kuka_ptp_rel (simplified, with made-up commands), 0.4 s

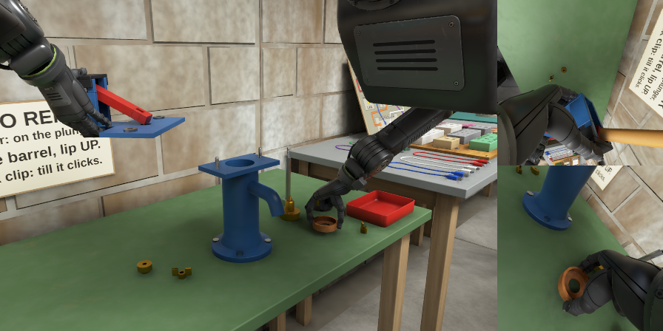R joints 52 50 -104 103 7 -35 72, 427 -157 27, 0 0 -100, 88 47 0, 54, tips 13 6 105, 20 73 105, 5 73 105, -8 35 48, -18 35 43. L joints 99 88 -110 109 119 -37 144, 517 334 349, 75 -66 -7, 12 3 99, 81, tips 13 10 103, 19 -95 102, 4 -94 105, -9 -96 100, -24 -82 89. Torso joints 801. Base. Camera -193 462 414, 81 -52 -27, -55 -84 -2

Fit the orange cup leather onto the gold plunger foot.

R: PTP_REL {A1 7.82, A2 1.15, A3 -0.69, A4 3.66, A5 10.54, A6 -2.16, A7 -5.90}
R: GRIP(39.1)
L: PTP_REL {A1 0.00, A2 -0.09, A3 0.01, A4 -0.13, A5 0.10, A6 -0.04, A7 -0.06}
L: GRIP(77.1)
